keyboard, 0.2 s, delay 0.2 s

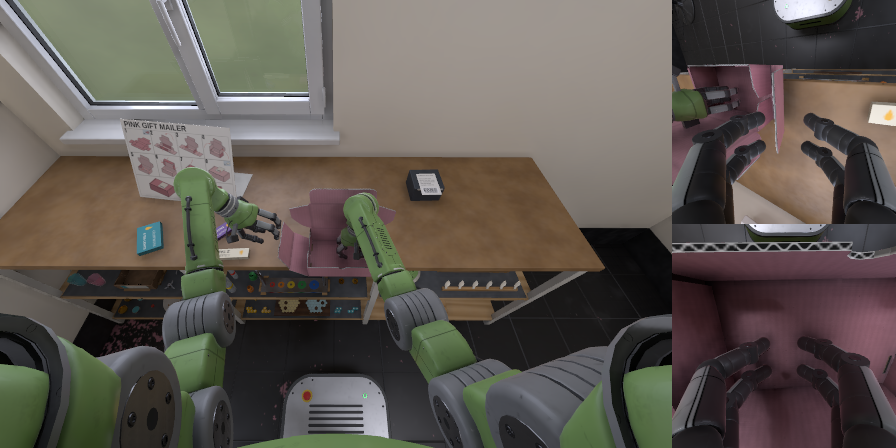R 57 786 443, -4 100 4, -100 -4 0, 29, tips 18 -22 146, 18 23 146, -18 23 146, -18 -23 147. L -205 649 430, 46 89 7, -89 46 5, 42, tips 18 29 147, 18 -29 147, -18 -29 147, -18 29 146. Base. Head 0 54. Camera 1605, 0 81 58, 100 0 0

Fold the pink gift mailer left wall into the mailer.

R> z7 L> a1 f2 x1
